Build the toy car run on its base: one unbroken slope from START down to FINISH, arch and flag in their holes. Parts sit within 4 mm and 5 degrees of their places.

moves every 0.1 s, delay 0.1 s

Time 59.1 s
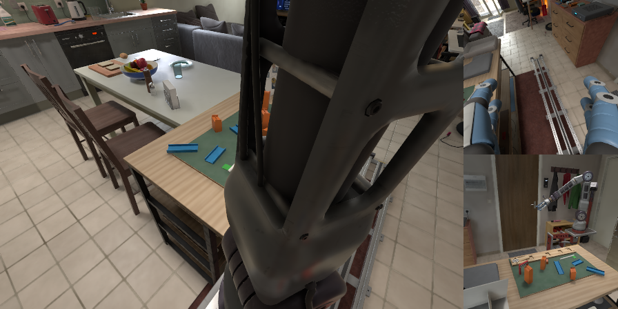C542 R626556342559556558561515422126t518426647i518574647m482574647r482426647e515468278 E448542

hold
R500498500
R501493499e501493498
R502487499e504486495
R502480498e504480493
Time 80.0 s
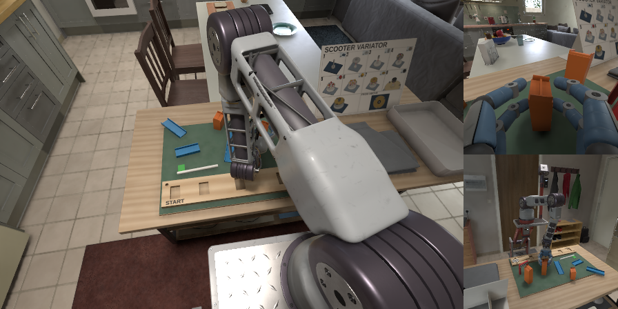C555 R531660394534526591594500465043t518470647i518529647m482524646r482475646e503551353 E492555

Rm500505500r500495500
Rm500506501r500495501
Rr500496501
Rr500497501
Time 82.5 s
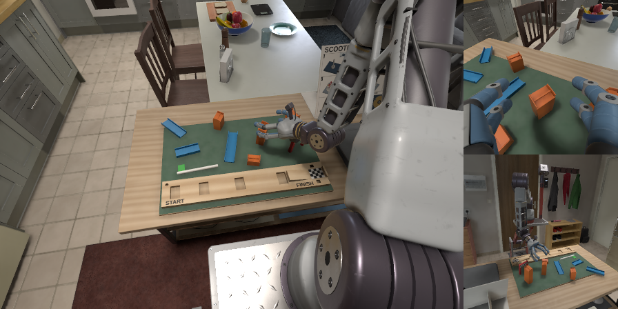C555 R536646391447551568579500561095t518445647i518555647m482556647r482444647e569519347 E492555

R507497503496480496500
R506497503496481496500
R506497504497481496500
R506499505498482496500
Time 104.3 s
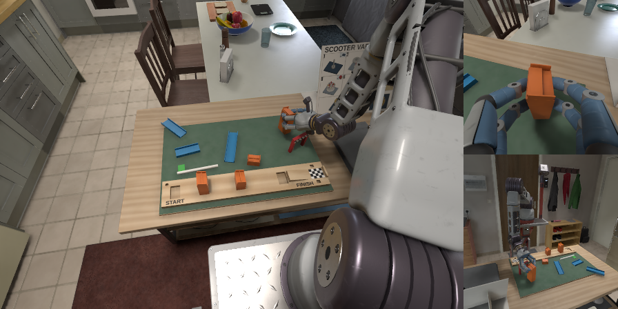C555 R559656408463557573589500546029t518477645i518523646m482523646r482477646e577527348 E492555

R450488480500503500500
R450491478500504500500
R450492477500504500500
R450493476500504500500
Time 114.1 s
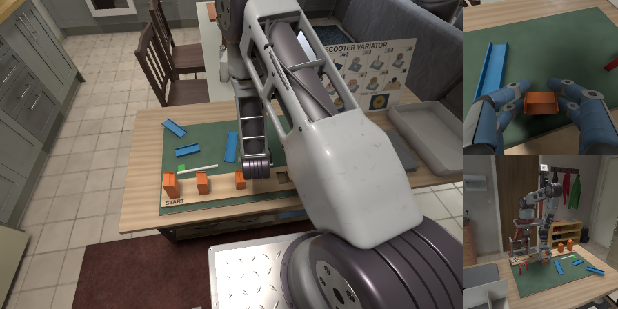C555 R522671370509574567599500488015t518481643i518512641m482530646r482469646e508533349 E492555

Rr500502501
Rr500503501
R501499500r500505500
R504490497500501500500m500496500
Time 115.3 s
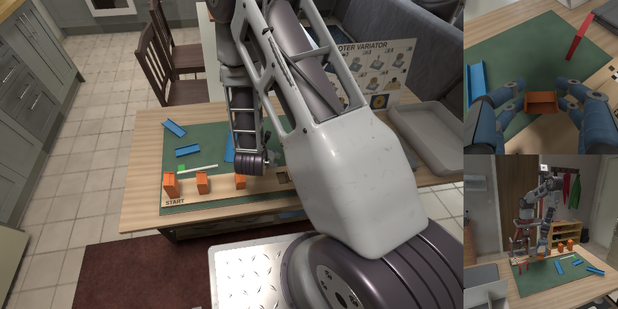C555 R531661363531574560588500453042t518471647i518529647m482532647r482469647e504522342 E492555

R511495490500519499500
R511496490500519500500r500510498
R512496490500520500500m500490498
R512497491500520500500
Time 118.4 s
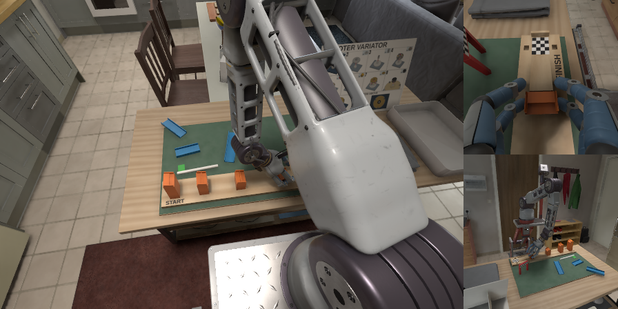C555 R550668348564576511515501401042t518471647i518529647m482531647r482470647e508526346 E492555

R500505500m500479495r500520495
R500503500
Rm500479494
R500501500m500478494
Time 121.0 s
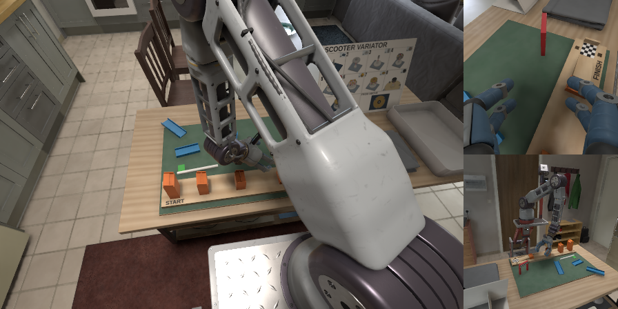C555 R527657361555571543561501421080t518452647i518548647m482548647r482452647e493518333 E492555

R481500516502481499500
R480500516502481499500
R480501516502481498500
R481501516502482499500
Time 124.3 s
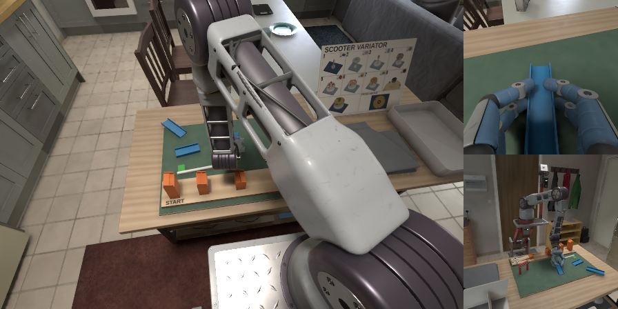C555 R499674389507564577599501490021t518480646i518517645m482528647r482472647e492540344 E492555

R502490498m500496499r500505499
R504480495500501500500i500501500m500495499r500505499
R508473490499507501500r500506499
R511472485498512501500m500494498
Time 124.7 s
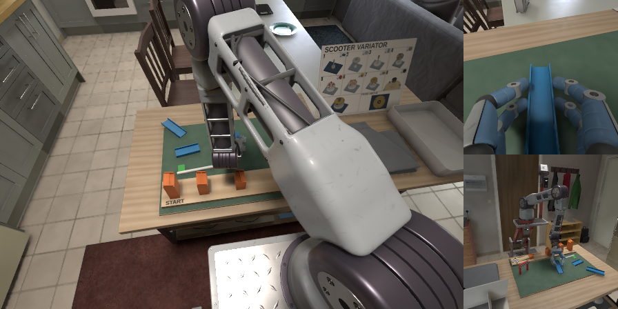C555 R500670388508564577599501489034t518475647i518525647m482528648r482472647e493536343 E492555

R512476483498516500500m500493498r500507499
R512481484498518500500
R512485484497519500500m500493498r500508498
R512487483497519501500m500492498
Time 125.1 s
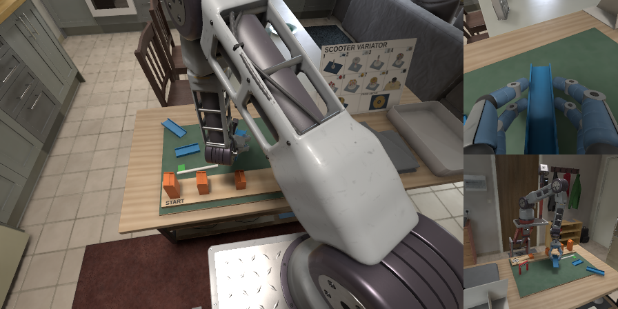C555 R505660381523566571595501469034t518475647i518525647m482528647r482472647e491524336 E492555

R513489483497519501500r500509498
R514489482498518501500r500509498
R514490482498518501500m500491498
R514491482498519501500r500510497
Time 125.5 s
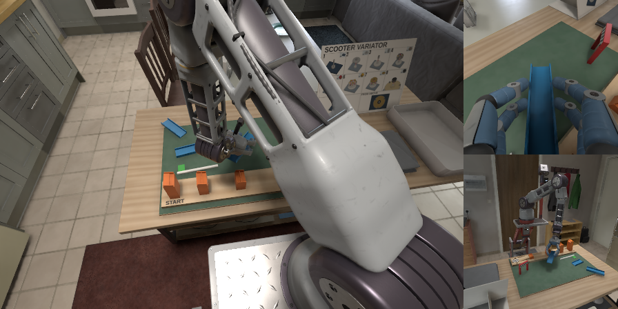C555 R511655374539569560583502444034t518475647i518525647m482528647r482473647e490517331 E492555

R514492482498519501500m500490498
R514493481498518502500
R514494481498518502500m500489497r500510497
R515495481498519502500r500511497
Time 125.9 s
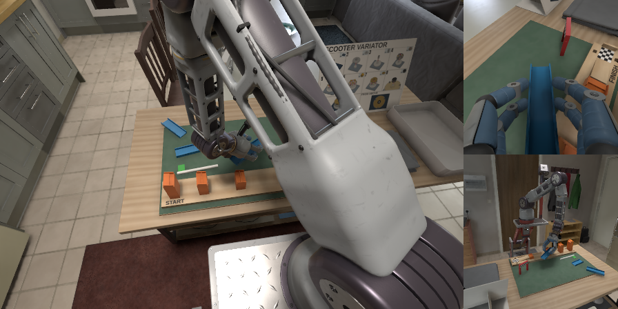C555 R517652365552572546565502424034t518475647i518525647m482528647r482473647e491513328 E492555

R514497481498519502500m500488497
R514497481498519502500
R514498480498518502500m500488497r500512497
R515500480499518502500m500487497
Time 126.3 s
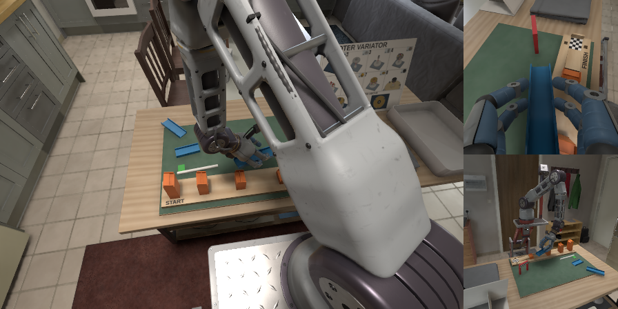C555 R524650357560575529542501409034t518475647i518525647m482527647r482473647e494510328 E492555

R515504478499517502500
R515508478499515502500r500513497
R510513482499510501500m500486497
R504516488500505501500m500486496
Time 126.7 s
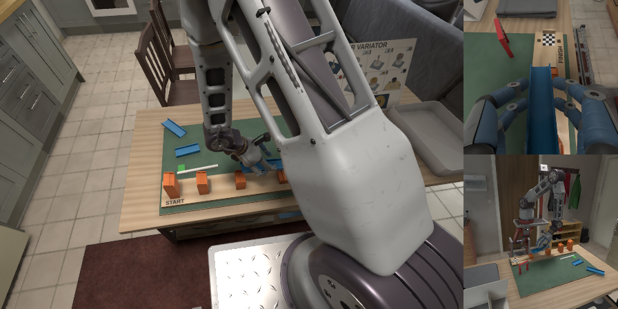C555 R530652347562577513519501402034t518475647i518525647m482527647r482473647e497510330 E492555

R501512494m500485496r500514497
hold
Rr500515496
Rm500485496
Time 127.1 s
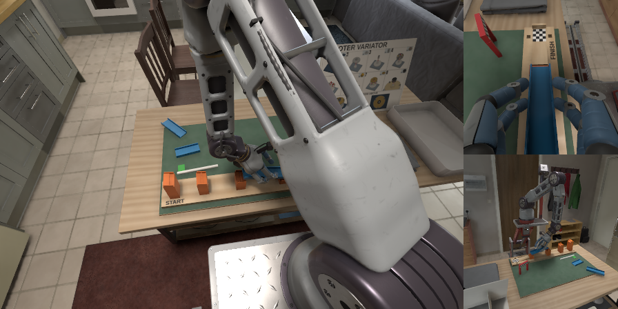C555 R531657344562578510515501401034t518475647i518525647m482527647r482473647e496514332 E492555

Rm500484496
R499502501500500499500r500516496
R499504501501500498500
R499505500
R499504500m500483495r500517495
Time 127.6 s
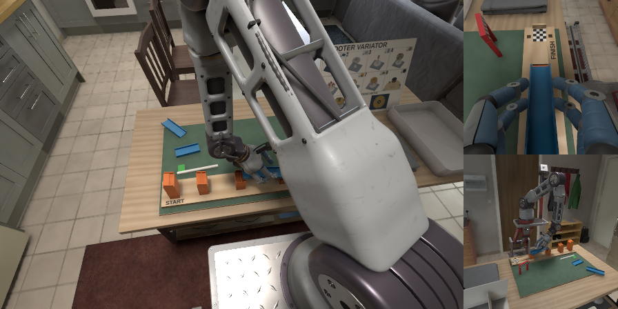C555 R531657344563577510515501401034t518475647i518525647m482527647r482473647e495515332 E492555

R498504500
R499504500
R499505500r500518495
R499505500m500482495
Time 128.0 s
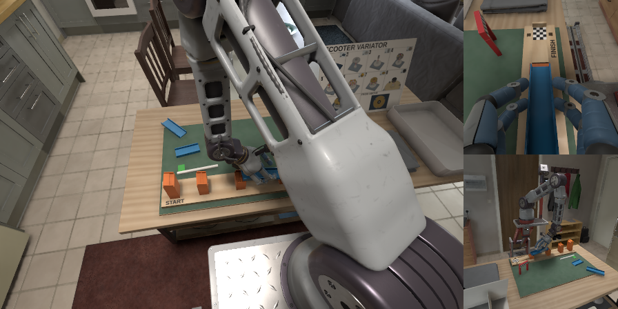C555 R531659344563577511515502401034t518475647i518525647m482527647r482473647e494517333 E492555

R499505500
R499504500r500519495
R500503500m500481494r500519494
R500502500
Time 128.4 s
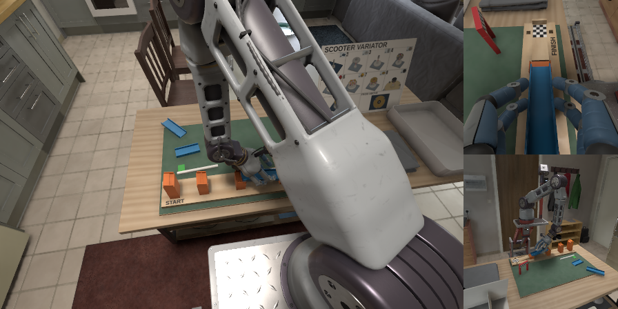C555 R530661344563577511515502401034t518475647i518525647m482527647r482473647e493519334 E492555

Rr500519494
Rr500520494
R500500500m500480494
hold
Rt500498500i500501500m500481494
Rt500495500i500504500m500484495r500516495
R500499500t500492500i500508500m500488495r500512495
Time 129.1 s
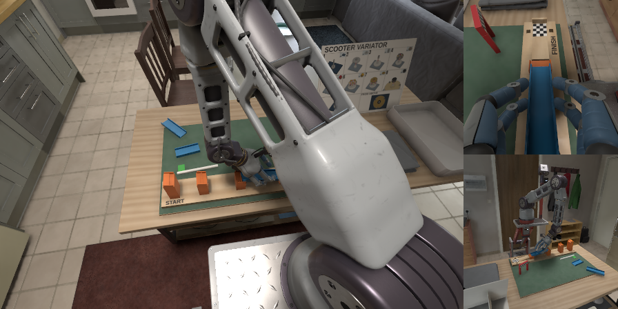C555 R530662344563577511515502401034t518475647i518525647m482527647r482473647e493519334 E492555

Rt500490500i500510500m500493496r500507496
R500498500t500489500i500512500m500499497r500501497
R498496500t500489500i500512500m500505499r500495499
R497493501t500489499i500512499m500511500r500489500
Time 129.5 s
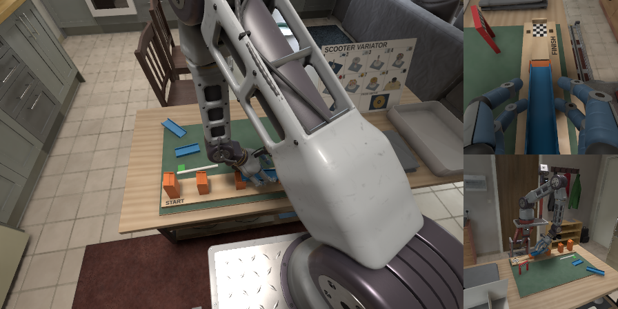C555 R530662344563577511515502401055t518464647i518535647m482528645r482472645e493519334 E492555

R495489502t500491500i500509500m500515501r500485501
R492485504i500506500m500515502r500484502
R481482512500496500500m500511501
R469481520500492499500r500494501
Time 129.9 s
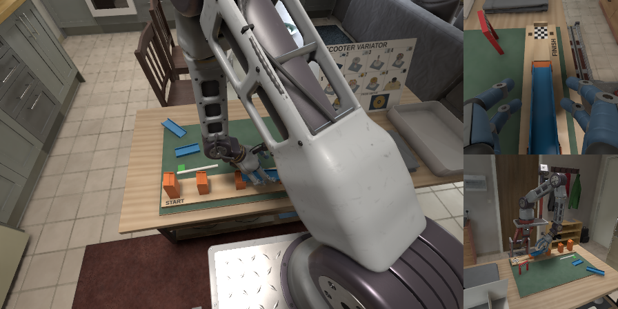C555 R528657345563577511515502401079t518452647i518547647m482542646r482458646e493515331 E492555

R465485522500487498500m500503500r500497500
R469490520500483498500
R474494518501481498500
R475496516501481498500
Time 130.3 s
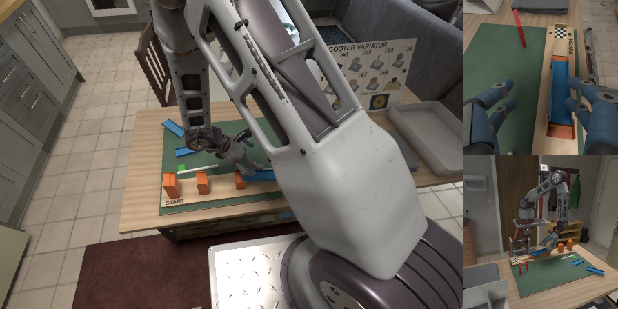C555 R515651354562575522532501405080t518452647i518548647m482548646r482452647e489511325 E492555

R476498516501481498500
R477499516501481498500
R478499515502481498500
R477499515502481499500
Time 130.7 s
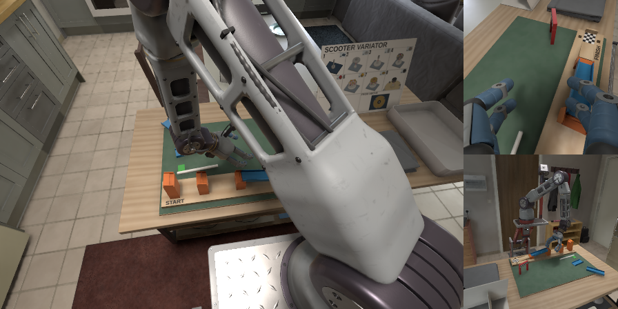C555 R504649361556573539557501418080t518452647i518548647m482548646r482452647e484511321 E492555

R477500516501480499500
R477501516501480499500
R478501516502481499500
R478501516502481499500
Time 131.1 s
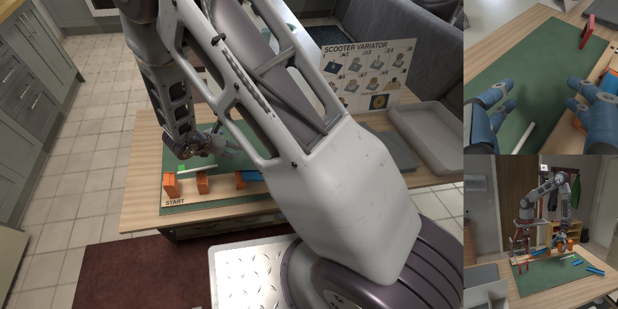C555 R494649368544571555578501437081t518452647i518548647m482548646r482452647e481512319 E492555

R478501516502481499500
R477501516502481499500
R477501516502481499500
R478502517502481499500
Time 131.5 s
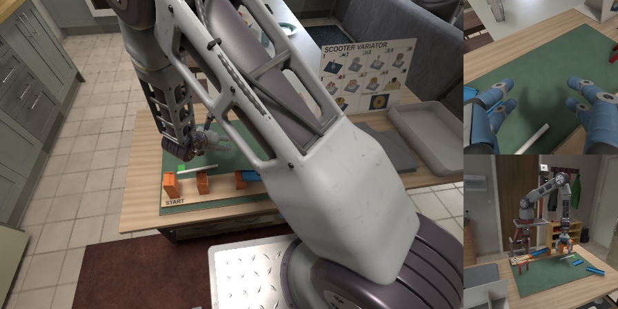C555 R484649375528569567592500461081t518452647i518548647m482548646r482452647e480514320 E492555

R478503517502481500500
R478503517502480500500
R478503516503480500500
R478503517503481500500
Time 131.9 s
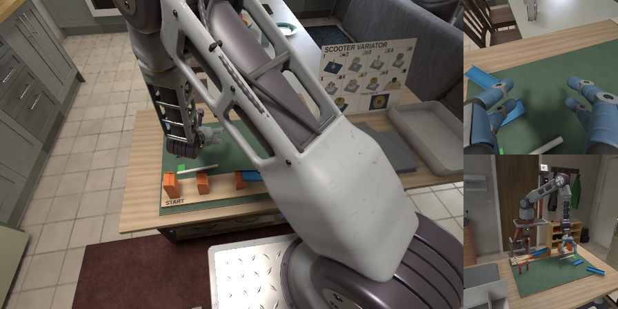C555 R474650382509566574599500488081t518452647i518548647m482548646r482452647e481516322 E492555

R478503517502481501500
R478503517502481501500
R478504517502480501500
R478505517502480501500
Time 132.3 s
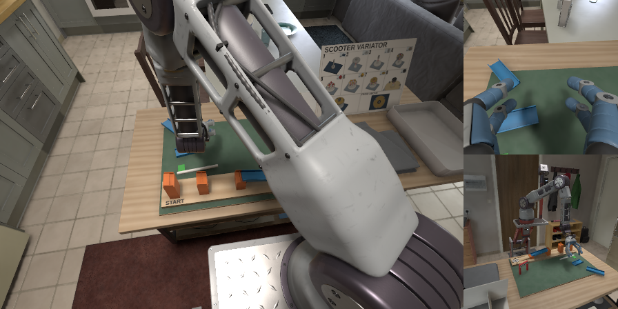C555 R464652389488564576599500515081t518452647i518548647m482548646r482452647e484519327 E492555

R479505518502481501500
R478505517502481501500
R478505518502480501500
R478506517502480501500
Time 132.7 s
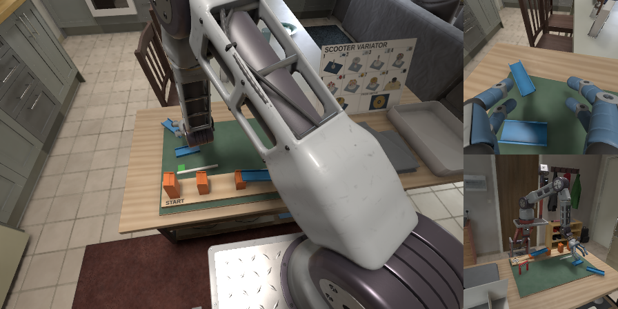C555 R454654397467561572591500542081t518452647i518548647m482548646r482452647e488523334 E492555

R478507518502481502500
R476508519502481502500
R473512522502482502500
R471515524501485502500
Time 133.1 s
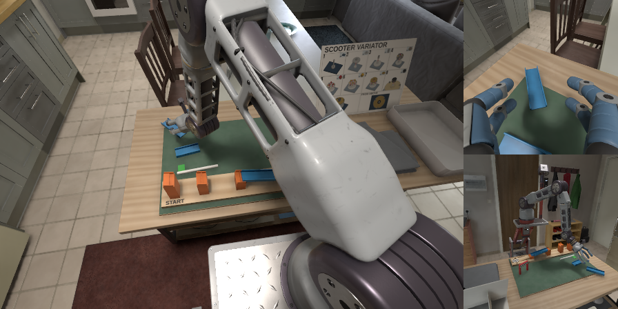C555 R444656404447558562575499566081t518452647i518548647m482548646r482452647e493530340 E492555

R475517520500490501500
R483515514
R491510507
hold
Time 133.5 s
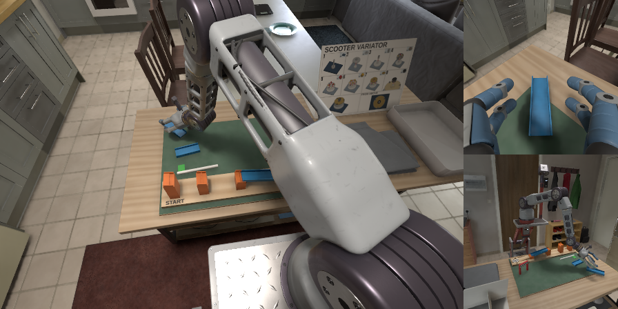C555 R434663412438557553565499576081t518452647i518548647m482548646r482452647e493541345 E492555

hold
hold
R499504501t500504500i500497500m500497500r500503500
R497509501t500507500i500494500m500493500r500507500
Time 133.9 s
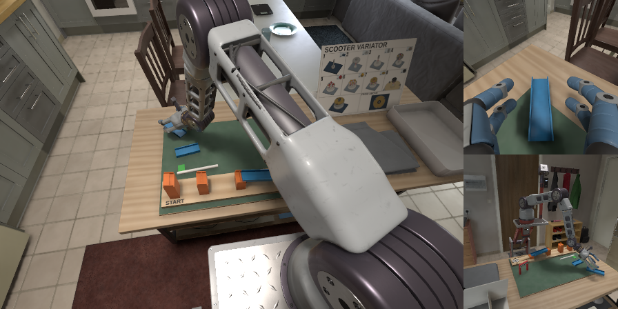C555 R433664413438557553565500576080t518452647i518548647m482548646r482452647e492542345 E492555

R496513502t500510500i500490500m500490500r500510500
R496512503t500510500i500489500m500488500r500511500
R497512503t500510500i500488500m500488500r500511500
R496512502t500510500i500488500m500488500r500512500
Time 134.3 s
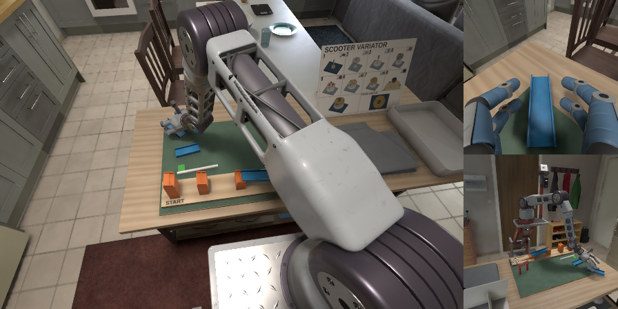C555 R431669414438557553565500576059t518463647i518538647m482537646r482462647e491547346 E492555

R497510502i500489500m500490500r500511500
R498509502t500506500i500495500m500495500r500505500
R498506502t500502500i500499500m500499500r500501500
R498506501t500506498i500492498m500492498r500509498
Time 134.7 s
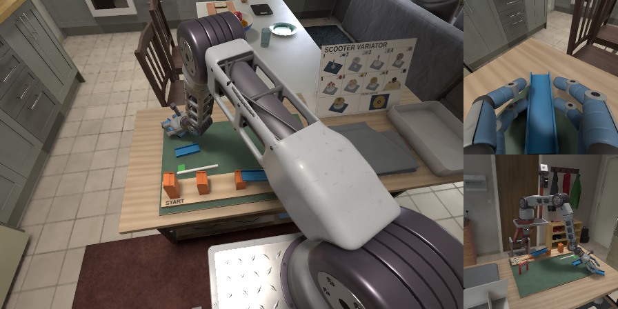C555 R430673415438557553565500576039t518472647i518527647m482528647r482471647e490551346 E492555

Rt500512496i500483495m500482495r500519495
Rt500516495i500477492m500476492r500525492
Rt500510497i500486495m500479493r500522493
Rt500492503i500512504m500498500r500502500
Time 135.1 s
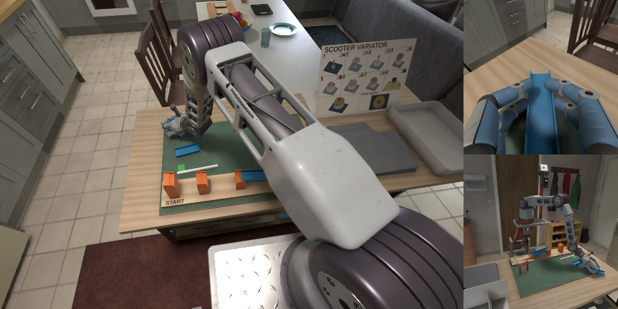C555 R430674415438557553565500576008t518486643i518509641m482527646r482473646e490553346 E492555

hold
Rm500497501r500503500
R500499500r500504500
R503491496m500495500r500505500
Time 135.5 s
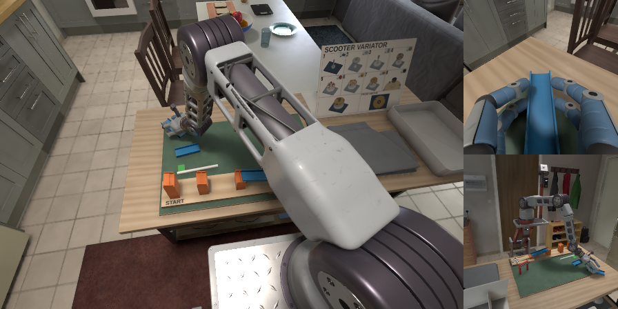C555 R430674415438557553565500576032t518476646i518524646m482528647r482472647e490553346 E492555

R507483491500499501500
R515477482501497501500m500494499r500506499
R523476475501495501500r500507499
R529477468501491501500m500493498
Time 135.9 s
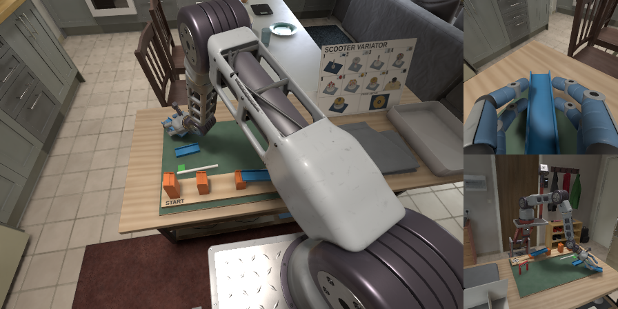C555 R434667409436556552563499578033t518475647i518525647m482528648r482472647e492546346 E492555

R532480465501487502500r500508498
R534482464501485503500m500492498
R534483464501484504500r500509498
R534484463501484504500r500509498
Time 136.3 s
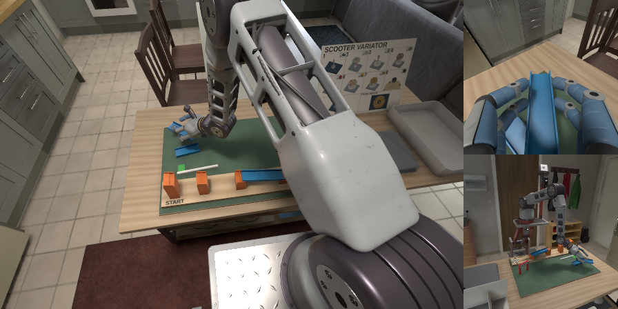C555 R448658394426553541548500588033t518475647i518525647m482528647r482473647e502534347 E492555

R534486462501484503500m500491498
R534486462501484503500r500510497
R534487462501484504500m500490497
R534488462501484504500
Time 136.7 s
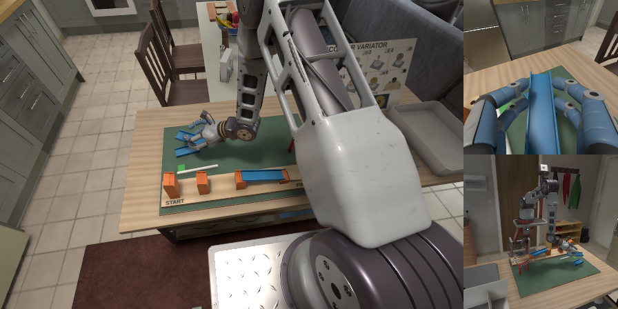C555 R462652378416549524527499596033t518475647i518525647m482528647r482473647e516528350 E492555

R533489462500483504500m500489497r500510497
R533490461500483504500r500511497
R533491461500484504500m500489497
R533491460500484503500m500488497r500512497
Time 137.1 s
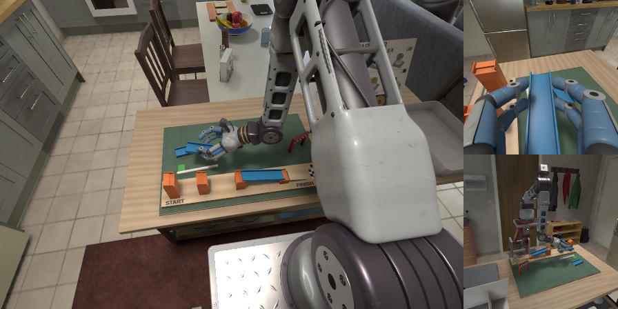C555 R476647361410544505505499600033t518475647i518525647m482527647r482473647e531525352 E492555

R532493460500485503500
R528497461500488503500
R524502464499492502500m500487497r500513497
R515508473
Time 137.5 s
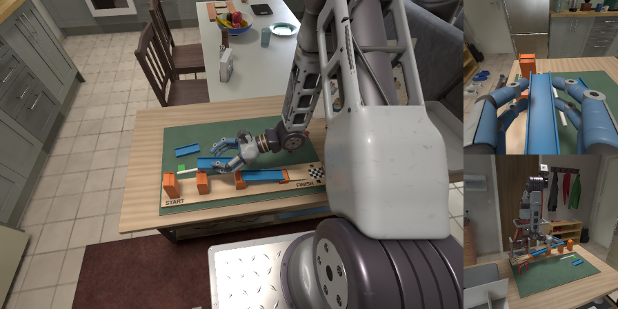C555 R488645344409540488487499599033t518475647i518525647m482527647r482473647e544525353 E492555

R508512483500498500500r500514496
R502509492m500486496
R501503497
Rm500485496r500514496
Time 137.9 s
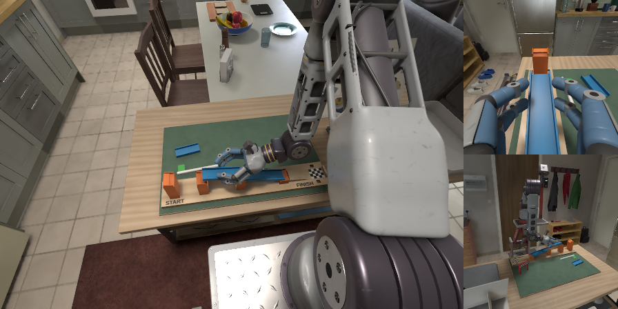C555 R492648338409540486484499599033t518475647i518525647m482527647r482473647e549529355 E492555

Rr500515496
hold
R500501500m500484496
R501504501499500501500r500516496
R501505501499501501500
R501505500m500483496
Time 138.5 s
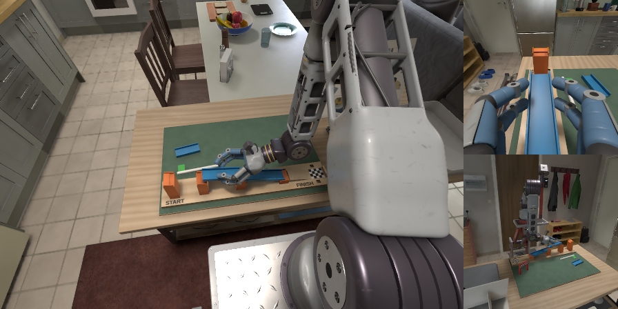C555 R492649338409540486484500599033t518475647i518525647m482527647r482473647e549530355 E492555

R500504500r500517495
R500505501m500483495
R499505500
R499505499m500482495r500518495
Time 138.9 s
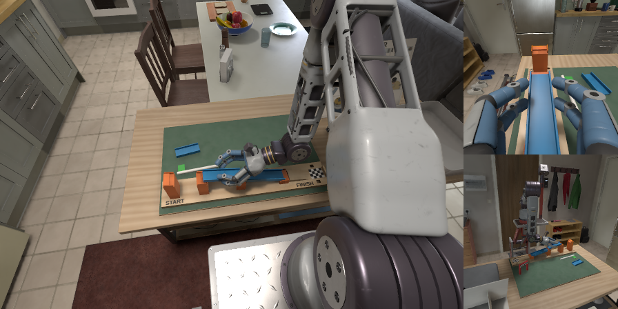C555 R492651338409539486485500599033t518475647i518525647m482527647r482473647e549532356 E492555

R499505499
R500504500
R499504500r500519495
R499503500m500481494
